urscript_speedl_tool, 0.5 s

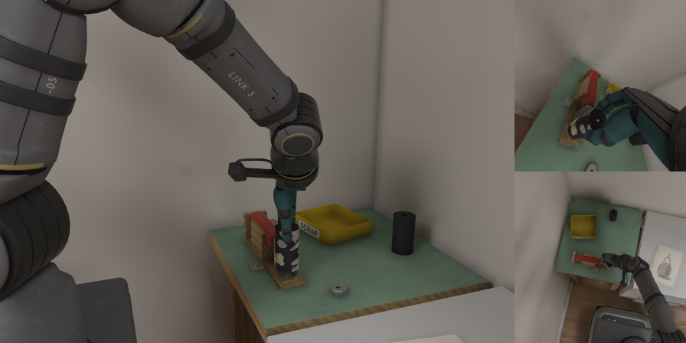R 40 299 697, 0 100 0, 8 0 100, 31, tips 13 17 104, 21 60 105, 6 61 105. Base. Camera 388, -1 28 96, 100 2 0

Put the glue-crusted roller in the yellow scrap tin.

speedl(in_tool([-0.002, 0.007, -0.152, 0.00, 0.00, 0.00]), a=5)
rq_move(205)
set_thumb([0.000, 0.000, 0.000])
set_index([0.000, 0.000, 0.000])
set_middle([0.000, 0.000, 0.000])
set_base([0.000, 0.000, 0.000])
